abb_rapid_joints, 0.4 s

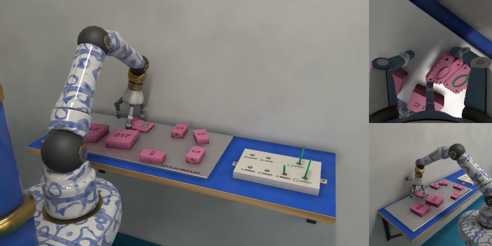R joints -14 40 -9 81 24 60 84, 593 143 29, -1 26 -96, 2 -96 -26, 87, tips 0 -44 146, 48 26 146, -49 26 146. Torso joints 424. Base. Camera -530 -577 584, 85 35 -40, 38 -92 0
MoveAbsJ [-13.9,40.5,-8.9,80.7,24.2,60.4,83.9], vmax, fine, tool0;
g_MoveTo 86.7;
Set_thumb [0.0,-44.5,146.2];
Set_index [48.1,25.6,146.3];
Set_middle [-48.5,25.8,146.4];
Set_torso [424.2];
Set_base [0.0,0.0,0.0];

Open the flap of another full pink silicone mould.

MoveAbsJ [-10.2,40.6,-6.5,81.9,28.3,59.8,79.4], vmax, fine, tool0;
g_MoveTo 71.6;
Set_thumb [0.0,-44.1,146.0];
Set_index [43.3,24.8,146.5];
Set_middle [-44.2,25.5,146.4];
Set_base [-0.1,-0.1,0.0];
